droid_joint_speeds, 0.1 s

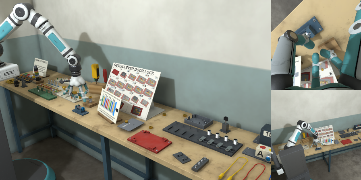R joints 63 43 100 0 36 -53, 306 -486 92, 0 0 -100, 99 -17 0, 21, tips 0 -18 133, 111 -36 130, 10 15 133, -11 14 133, -112 -36 130. Torso joints 748. Base. Camera -876 -1740 750, 77 53 -35, 55 -83 -5

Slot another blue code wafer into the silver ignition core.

[-0.40, -0.19, 0.36, 0.00, -0.17, 0.40, 0.87, 0.000, 0.000, 0.000, 0.000, 0.000, 0.000, 0.000, 0.000, 0.000, 0.000, 0.000, 0.000, 0.000, 0.000, 0.000, 0.000, 0.000, 0.000, 0.00]
